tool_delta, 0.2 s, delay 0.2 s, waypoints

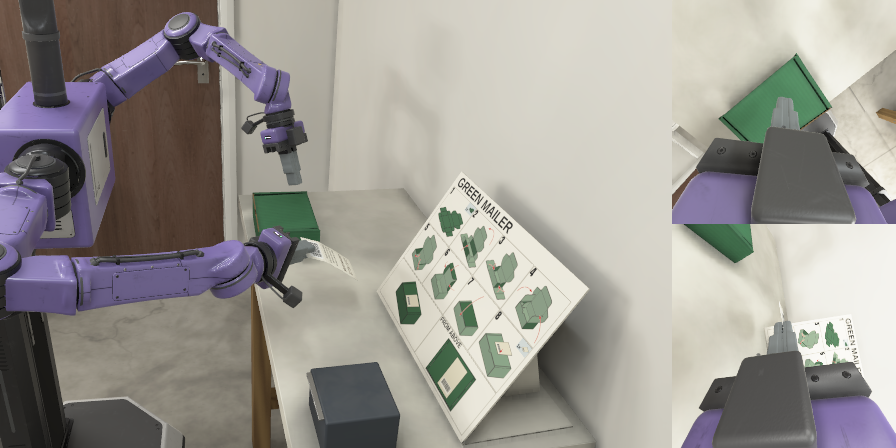R -25 579 1023, 56 24 79, 32 -94 6, 0. L -62 570 1321, 27 94 -21, -61 0 -79, 0. Base. Camera 1606, 3 46 89, 100 -6 0

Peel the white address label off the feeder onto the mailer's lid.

R548498544501500501501 L500500500500500501503 B500500500
